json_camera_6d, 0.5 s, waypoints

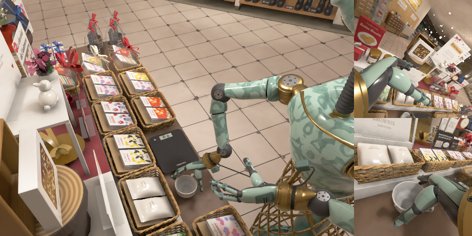R 45 260 1150, -22 95 24, -90 -29 33, 81, tips 13 -15 101, 20 111 92, 3 105 101. L 127 129 701, -50 -48 72, 83 -50 25, 81, tips 13 10 103, 18 -89 104, 3 -89 105. Camera 1046, -2 -72 -70
{"right": {"position": [0.045, 0.260, 1.150], "rotation": [-0.381, 0.147, -0.913, -0.899, -0.289, 0.328], "gripper": 0.081, "thumb": [0.013, -0.015, 0.101], "index": [0.020, 0.111, 0.092], "middle": [0.003, 0.105, 0.101]}, "left": {"position": [0.127, 0.129, 0.701], "rotation": [-0.239, -0.722, -0.649, 0.833, -0.496, 0.245], "gripper": 0.081, "thumb": [0.013, 0.010, 0.103], "index": [0.018, -0.089, 0.104], "middle": [0.003, -0.089, 0.105]}}

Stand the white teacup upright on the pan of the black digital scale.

{"right": {"position": [0.043, 0.268, 1.151], "rotation": [-0.381, 0.146, -0.913, -0.898, -0.292, 0.328], "gripper": 0.081, "thumb": [0.013, -0.015, 0.101], "index": [0.021, 0.112, 0.090], "middle": [0.003, 0.105, 0.101]}, "left": {"position": [0.128, 0.129, 0.701], "rotation": [-0.237, -0.722, -0.649, 0.833, -0.495, 0.246], "gripper": 0.081, "thumb": [0.013, 0.010, 0.103], "index": [0.018, -0.089, 0.104], "middle": [0.003, -0.089, 0.105]}}
